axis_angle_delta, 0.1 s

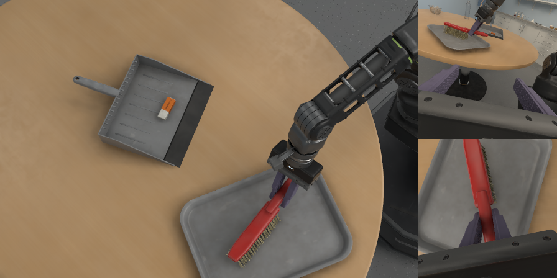R 500 -388 807, 41 -10 -91, -25 -97 0, 22. L 387 54 851, 0 -96 -27, -100 -1 4, 110. Camera 985 -222 2346, -33 -23 -92, -41 91 -8

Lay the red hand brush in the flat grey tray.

right position: 0.0 -0.1 0.0; gripper: 4.8
left position: 0.0 0.0 0.0; rotation: -0.02 -1.00 0.05 0.1
